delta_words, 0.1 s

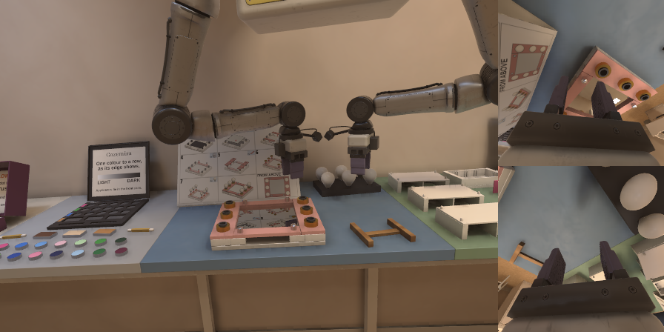R 316 243 865, 1 100 0, 53 0 85, 59. L 112 242 863, 0 100 0, 33 0 -94, 41. Base. Camera 361, -2 24 97, 100 8 0

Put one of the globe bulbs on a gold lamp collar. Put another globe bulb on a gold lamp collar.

R right 16 down 4 away 44 ccw 9 open 2 L right 38 down 5 away 33 cw 4 open 19 B500500500
